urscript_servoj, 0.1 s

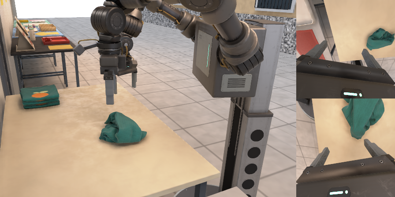R joints 125 0 -127 106 -46 25 -120, 477 -46 181, 0 0 -100, 73 69 0, 110. L joints -41 141 47 99 -76 34 140, 510 375 311, 0 0 -100, 0 -100 0, 110. Torso joints 708. Base. Camera 458 1121 583, -7 -93 -36, -100 7 1
servoj([2.1730, 0.0080, -2.2193, 1.8430, -0.8102, 0.4284, -2.1011]) # right
rq_move(0) # right
servoj([-0.7155, 2.4569, 0.8128, 1.7278, -1.3330, 0.5949, 2.4361]) # left
rq_move(0) # left
set_torso([0.708])
set_base([0.000, 0.000, 0.0000])

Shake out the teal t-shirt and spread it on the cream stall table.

servoj([2.1109, -0.0246, -2.2301, 1.7353, -0.8313, 0.4359, -2.0029]) # right
servoj([-0.7153, 2.4558, 0.8124, 1.7282, -1.3331, 0.5951, 2.4354]) # left
